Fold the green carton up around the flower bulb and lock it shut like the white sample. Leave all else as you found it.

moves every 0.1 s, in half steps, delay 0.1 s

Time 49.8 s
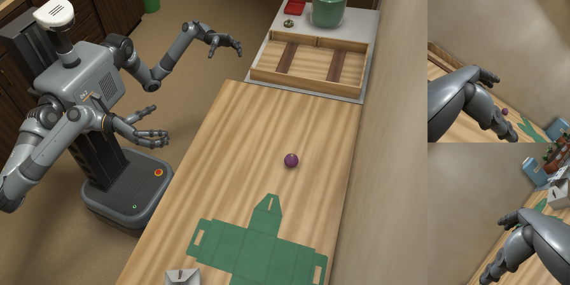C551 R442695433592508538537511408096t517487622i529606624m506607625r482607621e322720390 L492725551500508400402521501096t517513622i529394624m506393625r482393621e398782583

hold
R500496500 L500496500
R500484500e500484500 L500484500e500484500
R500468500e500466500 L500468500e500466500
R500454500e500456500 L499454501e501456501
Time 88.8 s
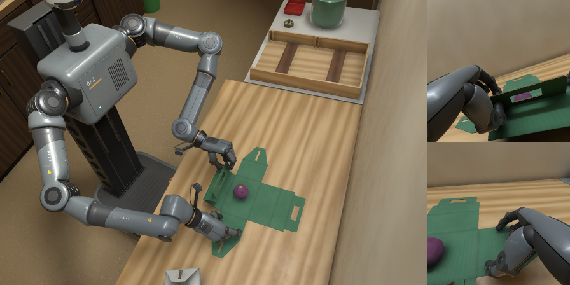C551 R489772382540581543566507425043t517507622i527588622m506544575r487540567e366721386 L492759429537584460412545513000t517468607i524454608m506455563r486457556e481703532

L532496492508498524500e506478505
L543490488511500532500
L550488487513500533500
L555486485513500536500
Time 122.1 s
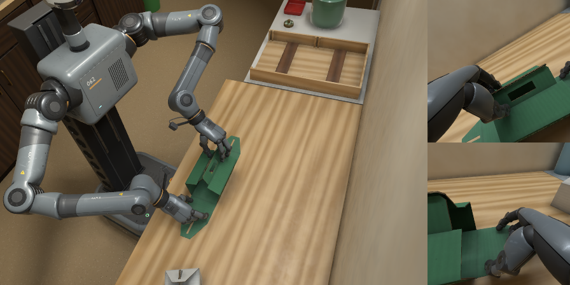C551 R463772398542581540561507421042t517507622i527588623m506544575r487540567e341717384 L479750440499598481409507540032t523469623i526421628m506420626r487460567e484682543

Lt501495499i499511499m500500501
Li499511498m500501500
Li499511498
Li499511498
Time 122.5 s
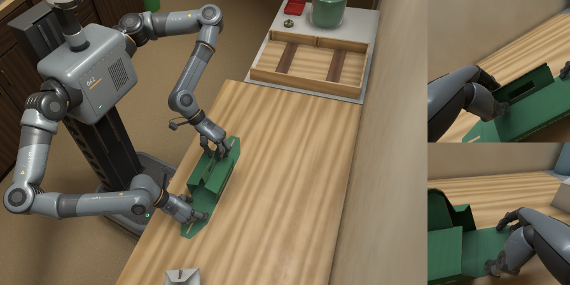C551 R463772398542581540561507421042t517507622i527588623m506544575r487540567e341717384 L479750440499598481409507540022t523465623i525432627m506422627r487460567e484682543

Rt493507500 Li499511497
hold
hold
Lt500504501i499507499
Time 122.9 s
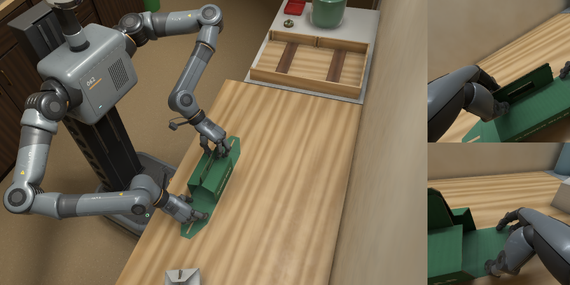C551 R463772398542581540561507421042t517508622i527588623m506544575r487540567e341717384 L479750440499598481409507540018t523465623i525440625m506422626r487460567e484682543

Lt500500502
Lt500498501i500505499
Rt493506499 Li500503499
hold
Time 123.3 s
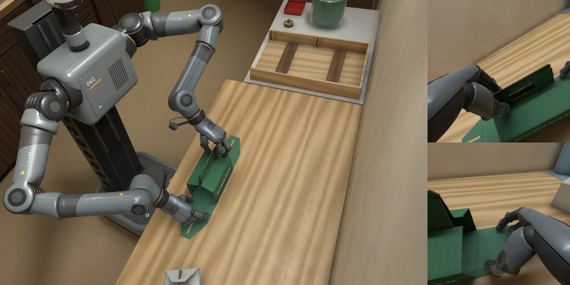C551 R463772398542581541561507421042t517508622i527588623m506544575r487540567e341717384 L479750440499598481409507540018t523467625i524442625m506422626r487460567e484682543

hold
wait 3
L503500497500500497500t494498499i500501500m500509499
L503500494498500493500
L501500493497500492500m500508498
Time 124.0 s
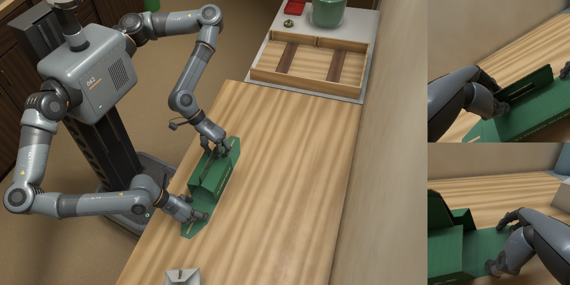C551 R463772398542581540561507421042t517508622i527588623m506544575r487540567e341717384 L479749440500598481409508540017t522466625i524442625m506424626r487460567e484682543

Ri500501500 L498500493497500492500m500507499
Rt493507500 Lm500506499
Rt494507500 Lm500505500
Lm500505500
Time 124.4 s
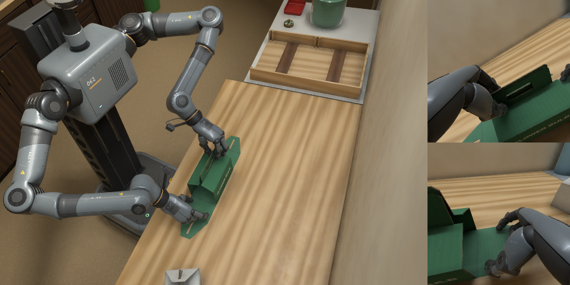C551 R463772398542581540561507421042t517508622i527589623m506544575r487540567e341717384 L479749439505598479409514540012t517466624i525441626m506435624r487460567e484682542

Lm500505500
Ri500499500 Lm500505500
Li500504499m500501500
Lt501488496i499508497m500503498r500500499
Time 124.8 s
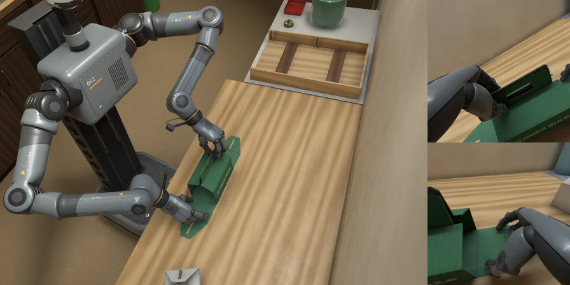C551 R463772398542581540561507421042t517508622i527589623m506544575r487540567e341717384 L479749439505598479409514540009t517466624i525441626m506440625r487460567e484682542

Lt502479492i499512496m500507496r500500497
Lt503473489i499515494m500510495
Lt503479491r500500497
Lm500509496r500500497
